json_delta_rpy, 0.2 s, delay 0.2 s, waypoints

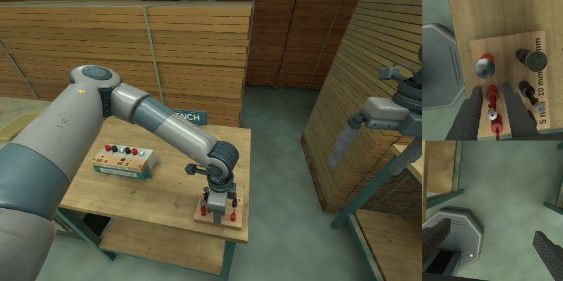R 499 -303 279, 0 0 -100, 0 -100 0, 128. L 432 44 42, 0 0 -100, 100 0 0, 32. Base. Camera 140 14 604, 76 14 -64, 18 -98 0

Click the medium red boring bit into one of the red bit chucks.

{"right": {"position": {"x": 1.0, "y": -0.8, "z": 0.7}, "rotation": {"roll": -0.1, "pitch": -0.1, "yaw": 0.0}}, "left": {"position": {"x": 0.1, "y": 0.0, "z": 0.1}, "rotation": {"roll": 0.4, "pitch": 0.0, "yaw": 0.0}, "grip": 0.00}, "base": {"forward": 0.2, "left": 0.0, "turn_left": 0.0}}
